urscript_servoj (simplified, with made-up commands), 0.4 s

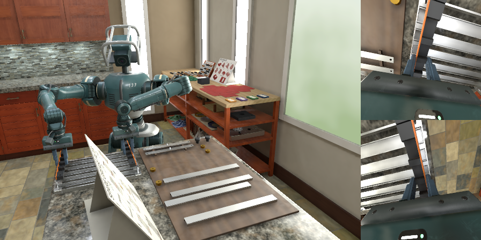R joints 102 18 -110 58 -73 83 13, 598 -145 991, 1 -2 -100, 41 -91 2, 26. L joints 108 28 -111 93 -74 79 85, 481 116 990, -1 2 -100, 41 -91 -2, 26. Torso joints 400. Base. Camera 1572 480 1524, -94 -10 -33, -10 99 -3
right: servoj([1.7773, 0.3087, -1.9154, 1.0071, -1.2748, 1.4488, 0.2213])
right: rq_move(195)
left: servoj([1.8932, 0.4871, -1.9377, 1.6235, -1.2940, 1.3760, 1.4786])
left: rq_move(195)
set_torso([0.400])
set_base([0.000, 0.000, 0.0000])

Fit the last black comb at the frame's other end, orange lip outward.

right: servoj([1.7572, 0.3213, -1.9068, 0.9559, -1.2631, 1.4531, 0.1698])
right: rq_move(255)
left: servoj([1.8979, 0.5570, -1.9412, 1.6869, -1.3083, 1.3591, 1.4654])
left: rq_move(255)
set_base([0.000, 0.000, 0.0005])
